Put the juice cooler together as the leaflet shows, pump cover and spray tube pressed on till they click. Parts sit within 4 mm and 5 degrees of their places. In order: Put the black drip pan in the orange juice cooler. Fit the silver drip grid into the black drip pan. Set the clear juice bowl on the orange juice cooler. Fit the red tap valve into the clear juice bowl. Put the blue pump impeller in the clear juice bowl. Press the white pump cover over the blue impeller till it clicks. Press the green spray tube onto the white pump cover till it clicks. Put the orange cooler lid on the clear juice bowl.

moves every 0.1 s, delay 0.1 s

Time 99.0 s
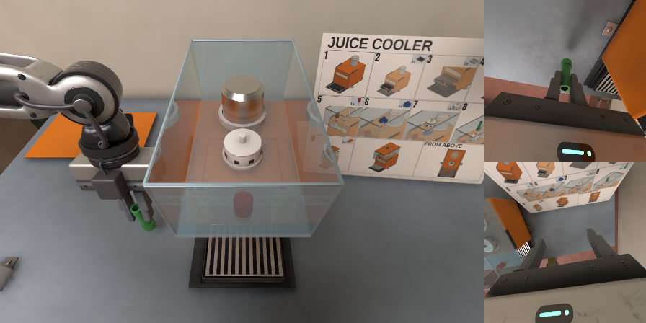C551 R586527313500599516600500499080e625507254 L457587292500597475600500499017e391516284 E500551

L504445508
L505445508
L505446508e508475497
L507446508
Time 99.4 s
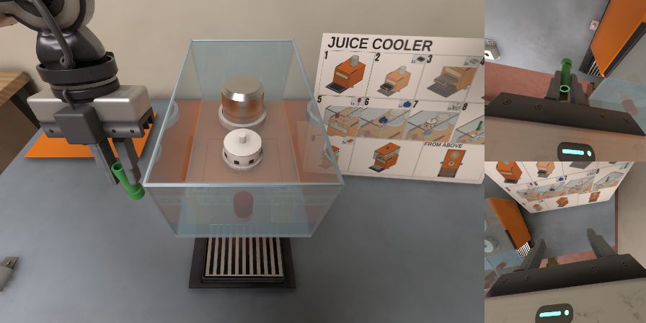C551 R586527313500599516600500499080e625507254 L459564296500597475600500499017e392507281 E500551

L509446508
L511447508
L514448509
L520450510
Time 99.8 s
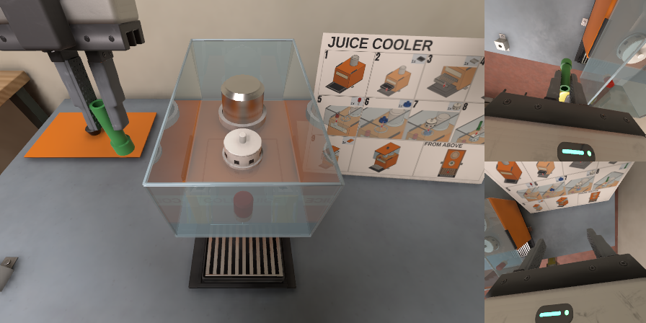C551 R586527313500599516600500499080e625507254 L463541299500597474600500499017e397497281 E500551

L527455510e532475508
L536465511e540477511
L544478513500499500500e545482515
L550495514
